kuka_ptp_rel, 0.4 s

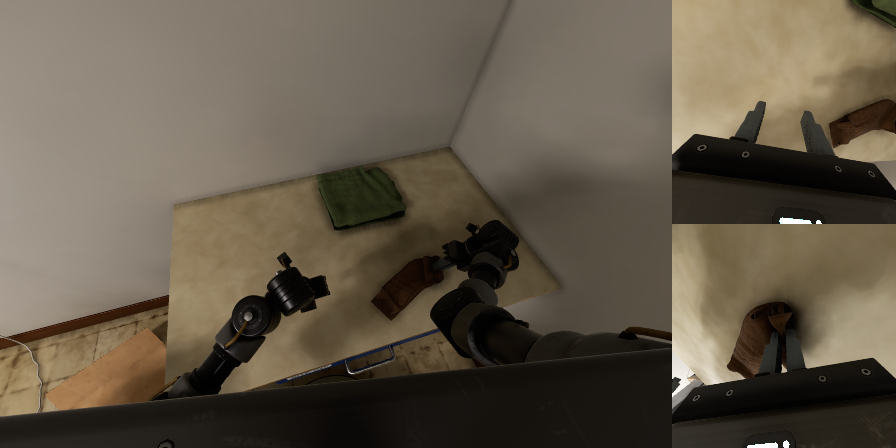R joints 26 -3 57 65 -17 -97 -24, 485 -367 828, 7 47 -88, -13 -87 -47, 8. L joints 4 6 -40 107 -18 -85 70, 404 31 911, 34 -16 -93, 14 -97 21, 51. Torso joints 944. Base. Head -5 55. Camera 122 -7 1629, 57 -5 -82, -9 -100 0

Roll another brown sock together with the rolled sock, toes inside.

R: PTP_REL {A1 -5.28, A2 -0.38, A3 -15.11, A4 8.93, A5 1.59, A6 0.17, A7 7.83}
R: GRIP(4.7)
L: PTP_REL {A1 0.05, A2 -0.01, A3 -0.05, A4 -0.08, A5 0.02, A6 0.01, A7 0.03}
